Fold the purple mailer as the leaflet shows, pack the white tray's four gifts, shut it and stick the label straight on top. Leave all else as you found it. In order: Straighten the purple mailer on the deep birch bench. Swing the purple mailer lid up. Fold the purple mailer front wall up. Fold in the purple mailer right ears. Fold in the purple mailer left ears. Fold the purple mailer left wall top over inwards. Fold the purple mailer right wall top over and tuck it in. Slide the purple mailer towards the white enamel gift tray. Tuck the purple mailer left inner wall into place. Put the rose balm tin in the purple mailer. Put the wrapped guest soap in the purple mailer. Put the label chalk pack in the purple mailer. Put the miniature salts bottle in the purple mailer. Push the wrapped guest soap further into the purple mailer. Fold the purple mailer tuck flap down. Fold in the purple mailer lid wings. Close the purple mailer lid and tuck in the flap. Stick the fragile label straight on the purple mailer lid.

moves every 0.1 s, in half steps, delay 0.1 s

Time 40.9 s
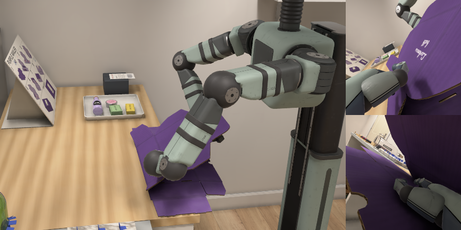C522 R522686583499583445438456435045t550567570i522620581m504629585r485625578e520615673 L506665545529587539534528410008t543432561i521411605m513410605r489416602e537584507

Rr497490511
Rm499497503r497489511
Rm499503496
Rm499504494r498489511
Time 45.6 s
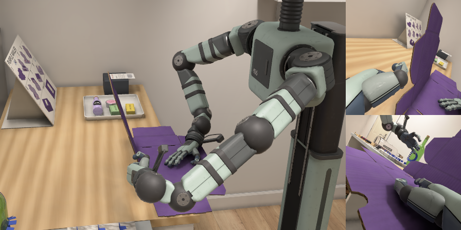C522 R522686583499583445438456435046t550567570i522620581m503630585r485625578e520615673 L494644514544535583590487458001t543431561i519417606m511418608r489416602e556605489

Rr497490511
Rr497491510 L502498503
Rr497492509
R507496517499496498500m501500500r498490511 L510496503492506510500
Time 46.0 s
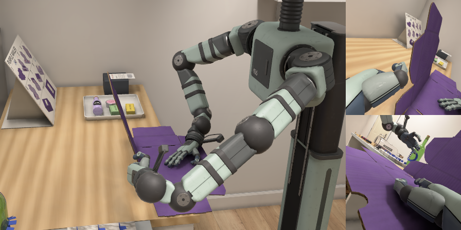C522 R522686583499583445438456435046t550567570i522620581m503630585r485625578e520615673 L494644514544535583590487458001t543431561i519417606m511418608r489416602e556605489

R509466540498492501500m501502498 L522496504477518526500
R510456556496488505500m501500499r499489511 L531494505471522532500
R510472559496488508500r501495505e515464556 L529492509478520528500
R508494556497490507500m500501499r502504497 L524494510485516520500e483462504
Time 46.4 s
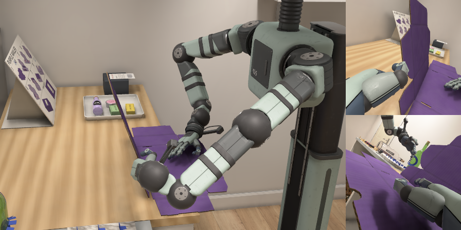C522 R524680594499583444445453431045t550567570i522620581m504628587r484614589e521608683 L499644514546558568584497446001t543431561i519417606m511417608r489416602e553599489

R507502551497490507500m500503496r502507493 L521496509485514518500e481430501
R504504551497490510500 L521498502485512518500e481412504
R507506561498488511500m500501499r500504495e512494516 L527498503483514522500e477404516
R508506577498484511500m500501499e524478542 L531498505478518525500e475398530
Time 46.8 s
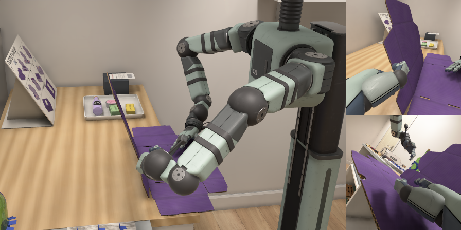C522 R525681604498582443453449428046t550567570i522620581m504630585r485619585e525605690 L503644515543569558579502439001t543431561i519417606m511417608r489416602e549582491

R506504589498482514500 L532496504472520530500e476394542
R509508604496480515500r500503496 L538496505469524536500e483396549
R512510614495478518500 L543498509467528540500e491402553
R512510621495476521500 L530514535471532535500e480430568
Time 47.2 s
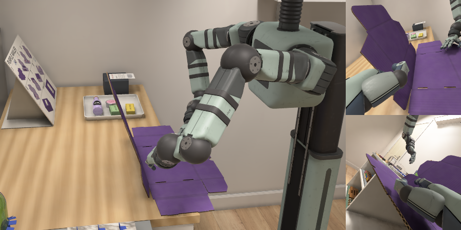C522 R527682628497580440473442423046t550567570i522620581m504631584r485622582e533599700 L510644516528591531565506424001t543431561i519416606m511417608r489416602e546559501

R512512621495476521500 L511530568477534526500
R509518606493478517500 L499536582481532521500
R505526590489480515500 L498534577484528519500
R506526567486482512500 L499528562487522516500
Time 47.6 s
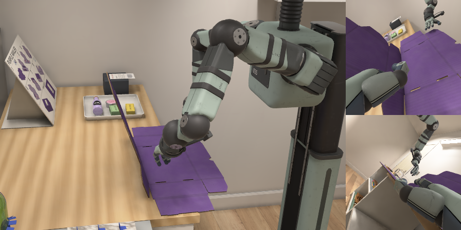C522 R528687650497575434493434425046t550567570i522620581m504631584r485622582e540604704 L509652531519597513546503411001t543431561i519416606m511417608r489416602e538554518

R506522533489488508500 L502518540492514510500
R505518507492494503500 L505510524496510505500
R501518492491496501500r500502497 L503508515496508505500
R500518493491496501500 L502508516496506505500
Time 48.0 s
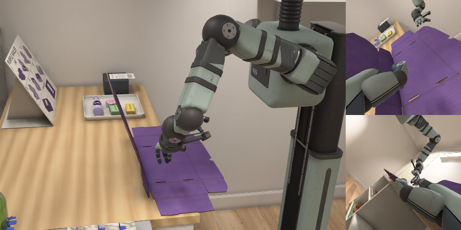C522 R528690652499571430499430429046t550567570i522620581m504631584r485622582e546617702 L509654536515599508540501408001t543431561i519416606m511417608r489416602e536554526

R501518494490496500500 L501506519496506505500
R501518492490494500500 L501506519496506505500
R503520498491496501500 L503508518496506505500
R500520500494498502500 L502508516498506504500
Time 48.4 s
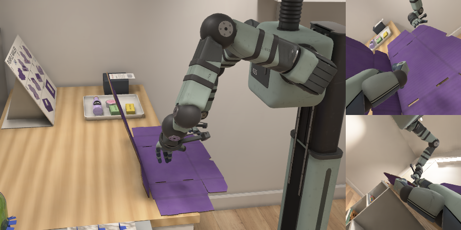C522 R529695652502566425501425434046t550567570i522620581m504631584r485622582e555630697 L509656541511599504535500406001t543431561i519416606m511417608r489416602e535554530

R500518500493500500500 L502508516498508504500
R501524484487496502500 L499514533494512509500
R507540458480492502500 L499528562487522516500e493504563
R513536425480492499500 L501528563486524515500e498500556
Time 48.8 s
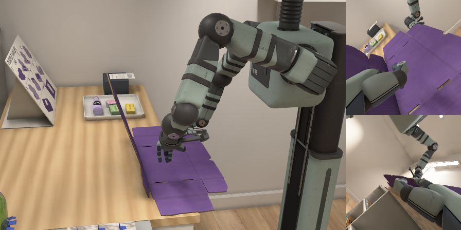C522 R530702645505557418504418444046t550567570i522620581m504631584r485622582e561639690 L508661550504600497524496403001t543431561i519416606m511417608r489416602e534554538

R521516397 L501514536491514509500
R523498393498500501500 L502502506
R524492405
R522492416
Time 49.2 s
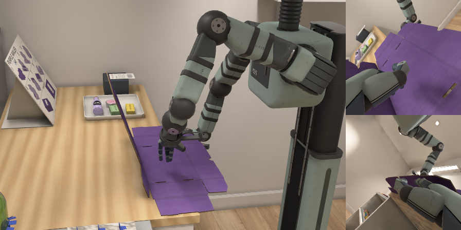C522 R534702627506555416504416446046t550567570i522620581m504631584r485622582e557643682 L508662552501600494521494402001t543431561i519416606m511417608r489416602e534554542

R521492422e449494477 Lt500501501
R522494416e441478485
R525496414e446476489
R522498438e468486493
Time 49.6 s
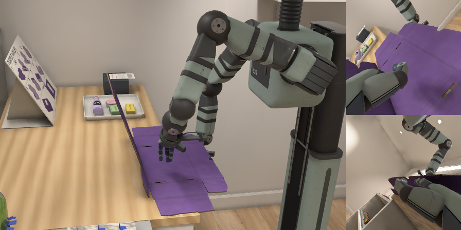C522 R538701607506554416504416446046t550567570i522620581m504631584r485622582e546640678 L508662552501600494521494402002t543432562i519416606m511417608r489416602e534554542

R513498474
hold
hold
hold
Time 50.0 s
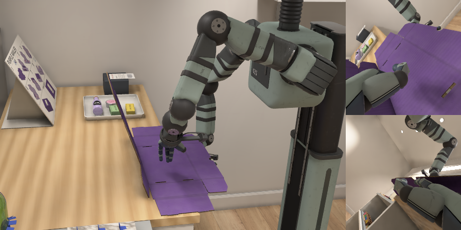C522 R539701606506554416504416446046t550567570i522620581m504631584r485622582e544639678 L508662552501600494521494402002t543432562i519416606m511417608r489416602e534554542

hold
R502498499
R502496496 L502500496
hold
R502498499 L502500496
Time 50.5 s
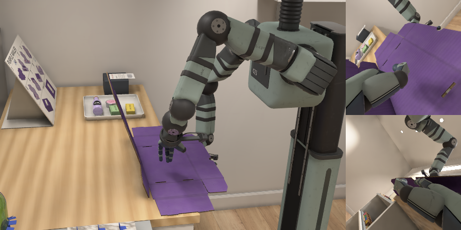C522 R539701605506554416504416446046t550567570i522620581m504631584r485622582e544639678 L508662552501600494521494402002t543432562i519416606m511417608r489416602e534554542

hold
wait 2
Lt511507510i498492497m501498499r500499500
Lt517532529i499484492m499493497r500493498
Lt503563538i499479489m499480490r500484493
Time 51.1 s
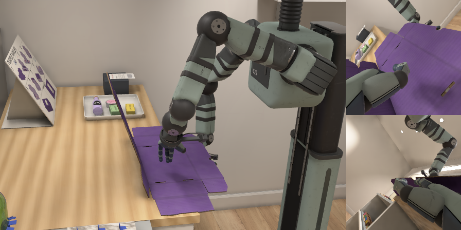C522 R539701606506554416504416446046t550567570i522620581m504631584r485622582e544639678 L508662552501600494521494402013t554439573i519412605m511414606r489414602e534554542

Lt469585523i499480487m494476485r500481490
Lt456567505m494481487r500481489
Lt465543489i499492492m495491493
Lt483519489m497496497r500493495
